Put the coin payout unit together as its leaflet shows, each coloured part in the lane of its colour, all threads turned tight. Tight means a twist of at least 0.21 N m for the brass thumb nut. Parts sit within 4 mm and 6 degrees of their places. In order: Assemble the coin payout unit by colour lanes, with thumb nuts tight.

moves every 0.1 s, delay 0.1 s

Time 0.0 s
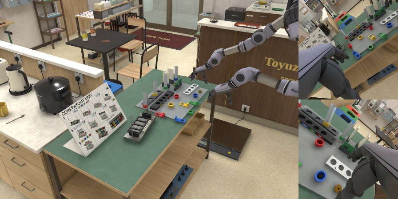C532 R587738703500600500417500555096t515488623i526605624m505606625r484606622l460602603e676645678 L597706580500600500583500445096t515512623i526395624m505394625r484394622l460398603e685656523

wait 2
R500500502501500501500
R499499504502501502500
R498499507503502503500
R497498510505503505500
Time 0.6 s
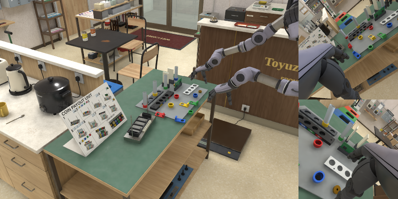C532 R587738704498600502417497556096t515488623i526605624m505606625r484606622l460602603e676646678 L597706580500600500583500445096t515512623i526395624m505394625r484394622l460398603e685656523

R496496513506503507500
R497495514507503508500
R495493516507503509500
R494490517508503511500
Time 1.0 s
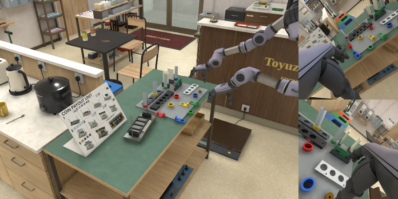C532 R586737709490599509420487558096t515488623i526605624m505606625r484606622l460602603e678647677 L597706580500600500583500445096t515512623i526395624m505394625r484394622l460398603e685656523

R493488518508502513500
R494487516508500515500
R492484515508499516500
R493482512507497516500
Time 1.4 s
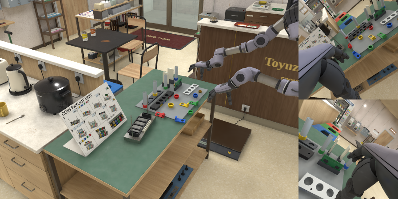C532 R582731717470593522427463557096t515488623i526605624m505606625r484606622l460602603e680649676 L597706580500600500583500445096t515512623i526395624m505394625r484394622l460398603e685656523

R491479508505494516500
R493479505504492515500
R493478502502489515500e510507495
R496479498500487513500e509507494
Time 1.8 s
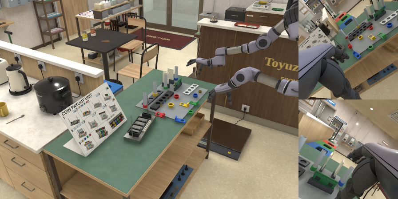C532 R577722721449582524432444547096t515488623i526605624m505606625r484606622l460602603e684652675 L597706580500600500583500445096t515512623i526395624m505394625r484394622l460398603e685656523

R499482494498486509500e509507495
R502485493496486506500e510507495
R506489492495485502500e510507496
R510493493494486497500
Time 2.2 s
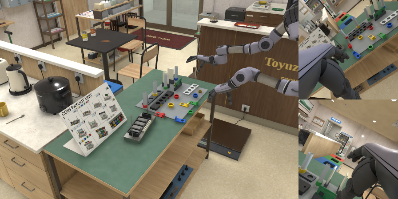C532 R576715718436576511431437537096t515488623i526605624m505606625r484606622l460602603e688655672 L597706580500600500583500445096t515512623i526395624m505394625r484394622l460398603e685656523

R514496495492488492500
R517499498491491489500
R521501502492495486500
R525502506492499483500
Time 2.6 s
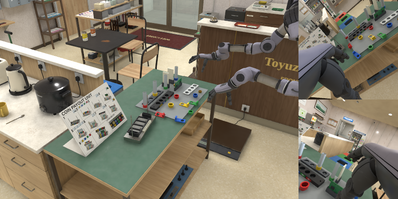C532 R583714715445583490419450530096t515488623i526605624m505606625r484606622l460602603e691657671 L597706580500600500583500445096t515512623i526395624m505394625r484394622l460398603e685656523

R527501511493503481500
R529500516494508480500
R531498520495512480500
R532496522497515481500
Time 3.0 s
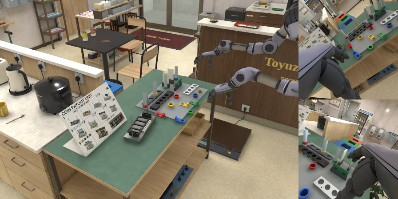C532 R596715720468593484411476539096t515488623i526605624m505606625r484606622l460602603e694659670 L597706580500600500583500445096t515512623i526395624m505394625r484394622l460398603e685656523

R533493524498518482500
R533491524500520484500
R531488524501521486500
R528487523503521489500
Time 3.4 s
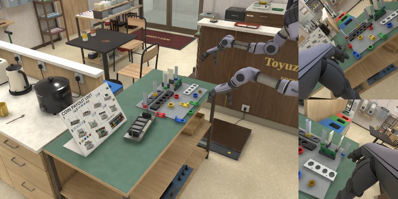C532 R610712730487598487421497562096t515488623i526605624m505606625r484606622l460602603e697660668 L597706580500600500583500445096t515512623i526395624m505394625r484394622l460398603e685656523

R527486521504521491500
R525486518504520492500
R522486516504518494500
R518487514504515496500
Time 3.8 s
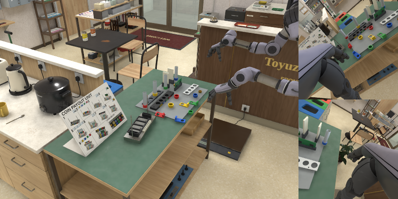C532 R622706738496600494443503582096t515488623i526605624m505606625r484606622l460602603e698661667 L597706580500600500583500445096t515512623i526395624m505394625r484394622l460398603e685656523

R515489511504513497500
R512491508503510497500
R508493505502507498500
R505496503
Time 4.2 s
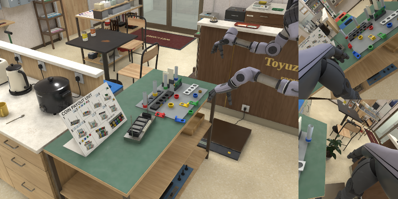C532 R628701742500600499458501591096t515488623i526605624m505606625r484606622l460602603e699661667 L597706580500600500583500445096t515512623i526395624m505394625r484394622l460398603e685656523

hold
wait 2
R499501500 L500501500
R500505500e500505500 L500505500e500505500
R500512500e500512499 L500512500e500512500
